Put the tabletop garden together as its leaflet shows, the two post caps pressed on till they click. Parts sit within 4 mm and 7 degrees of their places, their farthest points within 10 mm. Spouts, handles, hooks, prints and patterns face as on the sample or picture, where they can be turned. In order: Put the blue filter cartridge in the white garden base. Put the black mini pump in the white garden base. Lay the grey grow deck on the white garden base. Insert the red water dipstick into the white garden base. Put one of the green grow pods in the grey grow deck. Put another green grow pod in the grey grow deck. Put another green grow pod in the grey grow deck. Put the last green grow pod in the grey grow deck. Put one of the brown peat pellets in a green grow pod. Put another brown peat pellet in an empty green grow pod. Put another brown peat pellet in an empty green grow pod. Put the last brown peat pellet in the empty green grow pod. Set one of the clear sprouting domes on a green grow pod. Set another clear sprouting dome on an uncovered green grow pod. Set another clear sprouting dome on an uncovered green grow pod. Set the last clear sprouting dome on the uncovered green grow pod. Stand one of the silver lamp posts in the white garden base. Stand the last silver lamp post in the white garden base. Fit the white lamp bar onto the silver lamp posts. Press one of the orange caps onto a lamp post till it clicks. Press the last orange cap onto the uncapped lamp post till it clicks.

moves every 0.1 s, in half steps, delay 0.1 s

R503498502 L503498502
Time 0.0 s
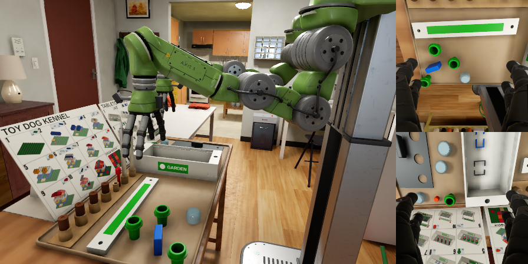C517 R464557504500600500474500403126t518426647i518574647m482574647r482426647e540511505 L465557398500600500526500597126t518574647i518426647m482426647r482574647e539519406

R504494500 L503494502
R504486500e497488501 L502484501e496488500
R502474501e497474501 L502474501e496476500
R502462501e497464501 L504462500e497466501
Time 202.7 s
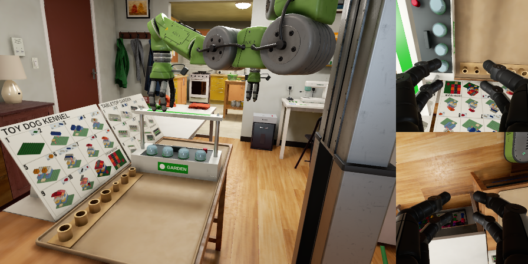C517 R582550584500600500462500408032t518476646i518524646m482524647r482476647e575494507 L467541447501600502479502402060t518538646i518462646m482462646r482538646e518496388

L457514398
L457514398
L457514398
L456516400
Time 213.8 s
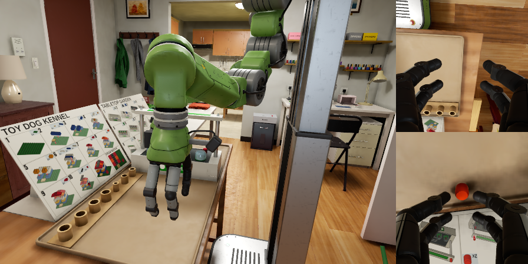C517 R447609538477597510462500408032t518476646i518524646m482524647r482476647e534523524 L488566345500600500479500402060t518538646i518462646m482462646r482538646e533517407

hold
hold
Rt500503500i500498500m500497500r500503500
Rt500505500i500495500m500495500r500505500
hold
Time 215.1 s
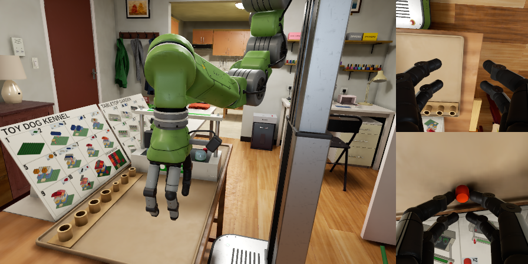C517 R447609538477597510462500408021t518482647i518519647m482511647r482489647e534523524 L488566345500600500479500402060t518538646i518462646m482462646r482538646e533517407

Rm500495500r500505500
Rm500495500r500505500
Rt500508497i500489496m500491496r500509496
Rt500522490i500470485m500473483r500527483
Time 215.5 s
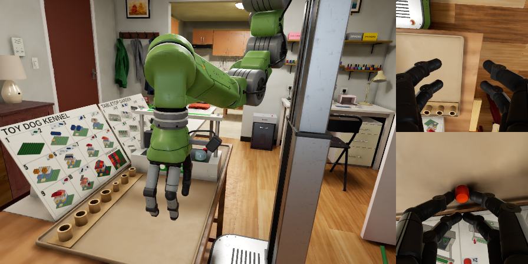C517 R447609538477597510462500408019t518483647i518518647m482507647r482493647e534523524 L488566345500600500479500402060t518538646i518462646m482462646r482538646e533517407

Rt500533481i500456471m500459467r500540467
R502496501t500535479i500454467m500457463r500543463
R502484501i500455468m500458464r500542464
R502470501t500528484i500460475m500463472r500536473
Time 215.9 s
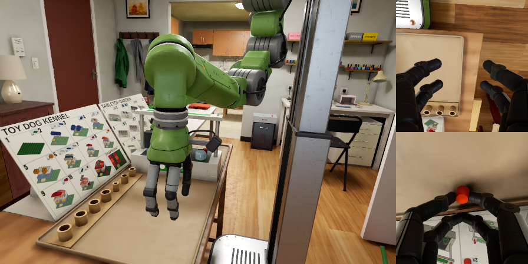C517 R447608538477597510462500408013t518486646i518515645m482505645r482496645e534523524 L488566345500600500479500402060t518538646i518462646m482462646r482538646e533517407

R503450499498506499500t500522489i500468483m500470480r500529481
R503432499498512499500t500515493i500476490m500478488r500521488e508484498 Le500502500
R502424497500516500500t500518492i500472487m500475485r500525485
R501424494500516500500t500522489i500467483m500470480r500530481
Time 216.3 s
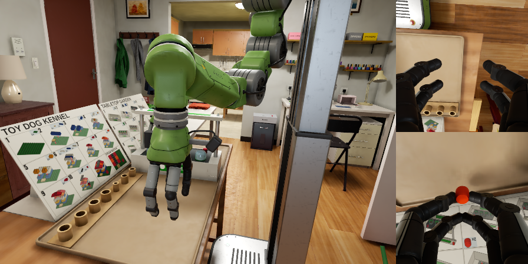C517 R447596538478597511456500410014t518486646i518516646m482505645r482495645e537521523 L488566345500600500479500402060t518538646i518462646m482462646r482538646e533517407

R501426491500516500500t500525486i500463478m500466476r500534476
R497424489500516500500t500529483i500459474m500462471r500537472
R498426485498516499500t500532481i500456470m500459467r500540467
R498426480498516499500t500532480i500454468m500458465r500542465
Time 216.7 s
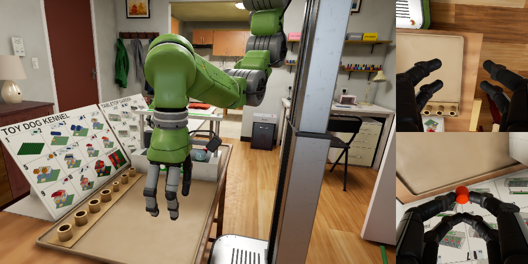C517 R446577535479597513444499417013t518487645i518515646m482505645r482495645e537518522 L488566345500600500479500402060t518538646i518462646m482462646r482538646e533518407

R497420470501518498500
R496414460501520498500
R492414444500522500500
R489422430498522499500
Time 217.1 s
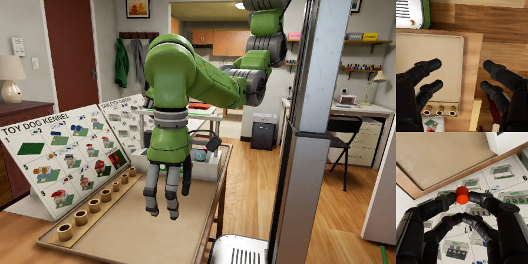C517 R445559526481597517433500426013t518487645i518515646m482504645r482496645e533512518 L488566345500600500479500402060t518538646i518462646m482462646r482538646e533518407

R488432417498522499500
R486442412500524500500t501530482i500457471m500460468r500539469
R487446410500524500500i500456470m500460467r500540468
R489450411498520499500t501528484i500460474m500463471r500537472
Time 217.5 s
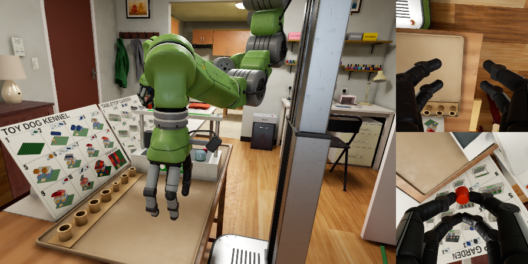C517 R442546507484597520420500439013t519487645i518515646m482504645r482495645e525505510 L488567345500600500479500402060t518538646i518462646m482462646r482538646e533518407

R490462421498518499500t500527485i500460475m500464473r500536473
R492476436500514500500t500524487i500464479m500467477r500532477
R496492460500510500500t499518492i500472487m500475485r500525485
R500504481499506502500t500515494i500477490m500479489r500521489
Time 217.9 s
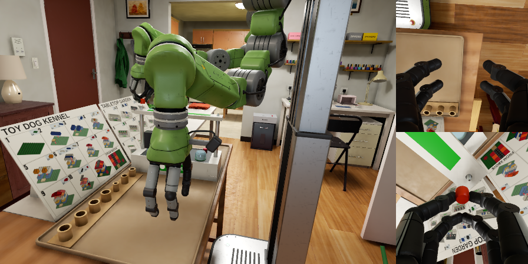C517 R440540493487597521415500448013t519486645i518515646m482505645r482495645e519499503 L488567345500600500479500402060t518538646i518462646m482462646r482538646e533518407

R501504494m500479488
Rr500521488e498486499
R503498502498500499500
hold
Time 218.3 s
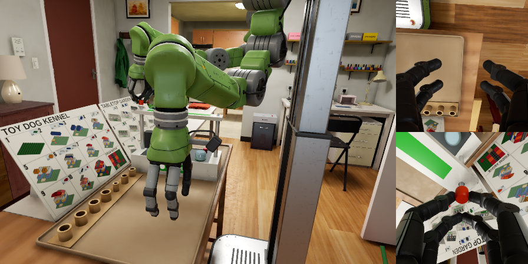C517 R440541491487597521414500450014t519485646i518515646m482505646r482495646e519498502 L488566346500600500479500402060t518538646i518462646m482462646r482538646e533518407

hold
R502508501
R502514501
R503518502
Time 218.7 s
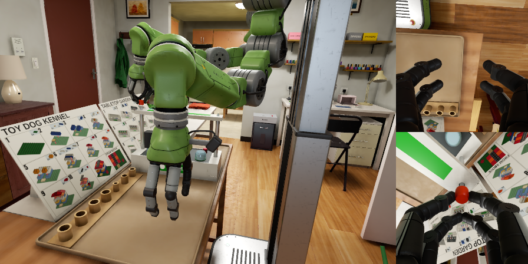C517 R440543491488597521413500450014t519485646i518515646m482505646r482495646e519499503 L488567345500600500479500402060t518538646i518462646m482462646r482538646e533518407

R503516502
R503518502
R503518502
R503516502
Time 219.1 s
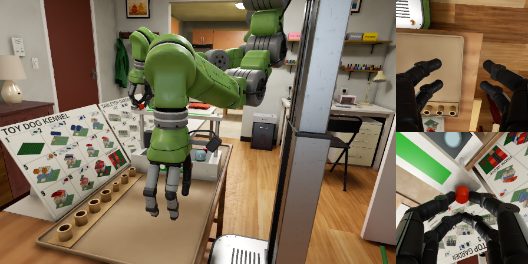C517 R440547491487597521413500450014t519485646i518515646m482505646r482495646e519501503 L488566345500600500479500402060t518538646i518462646m482462646r482538646e533518407

R505522503501500498500t500520490i500473487m500474484r500526484
R507528504t500523488i500468483m500470480r500530480
R509534505502500497500t500526486i500464479m500466475r500534475
R509536505t500528484i500460474m500462471r500537471
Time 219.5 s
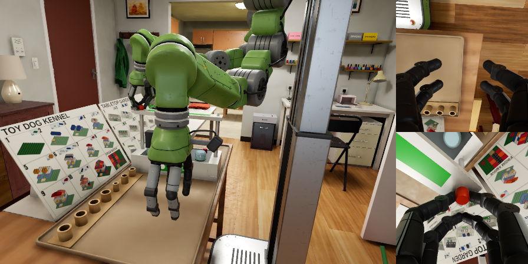C517 R440548491487597521414499450013t518487645i518516645m482505646r482495645e519502503 L488566345500600500479500402060t518538646i518462646m482462646r482538646e533518407

R510542506t500530482i500456471m500459467r500540467
R510544506503500495500t500531481i500454469m500458464r500542465
R510542506i500454469
R506530506502500497500
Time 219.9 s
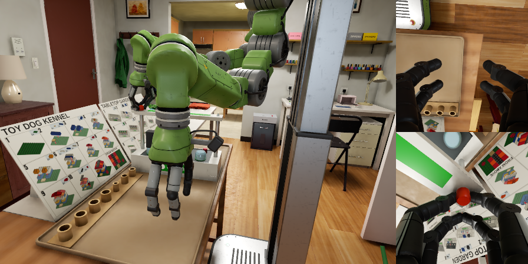C517 R440548491488597520414499450012t518488644i518516644m482505645r482496645e519502503 L489566345500600500479500402060t518538646i518462646m482462646r482538646e533518407

R504518505
R500506504503500499500
R500498504503500502500
R502496504
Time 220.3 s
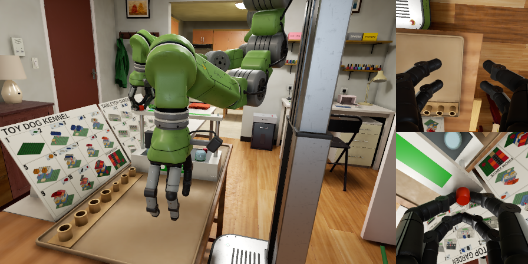C517 R440548491488597520413500450012t518488645i518516645m482505645r482496645e519502503 L488567345500600500479500402060t518538646i518462646m482462646r482538646e533518407

R503498502
hold
Rt500527485i500460476m500463472r500536473
Rt500518491i500471486m500474483r500526484
